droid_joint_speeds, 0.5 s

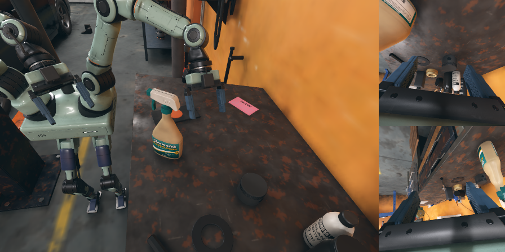R joints -64 14 -2 107 -53 38 54, 286 182 205, 57 43 -70, -59 81 3, 94. L joints 53 -3 0 86 22 53 -56, 286 570 172, 54 13 -84, -19 98 3, 94. Torso joints 284. Camera 744 411 559, -71 16 -69, 17 98 6

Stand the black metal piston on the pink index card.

[-0.19, 0.45, -0.17, 0.04, -1.68, -0.55, 1.55, 0.00, 0.06, 0.49, 0.19, -0.28, 0.42, -0.46, -0.25, 0.00, 0.000]
